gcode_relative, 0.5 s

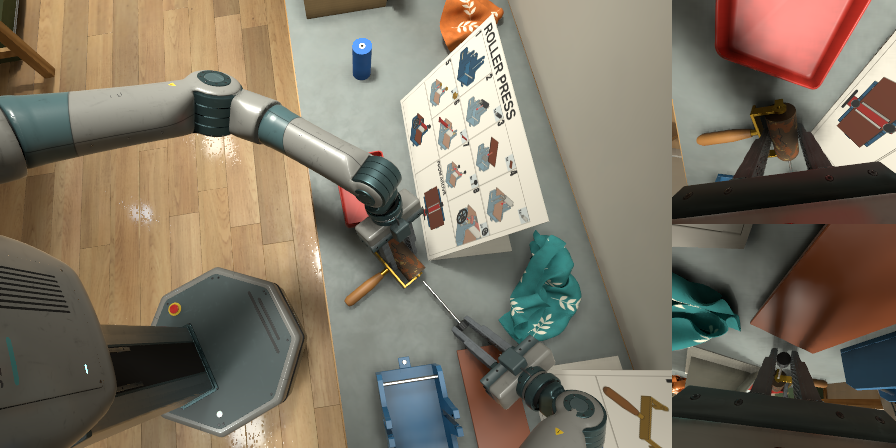R 664 -303 23, -12 70 -71, -99 -17 0, 24. L 630 -105 28, 6 -41 -91, 99 16 0, 47. Base. Camera 458 -199 890, 9 26 -96, 87 -49 -5

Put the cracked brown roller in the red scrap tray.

T1 G91 G1 X0.0 Y0.0 Z0.0 A0.0 B0.0 C0.0 S0.0
T2 G91 G1 X0.0 Y10.9 Z68.8 A-0.4 B0.0 C-1.4 S36.8
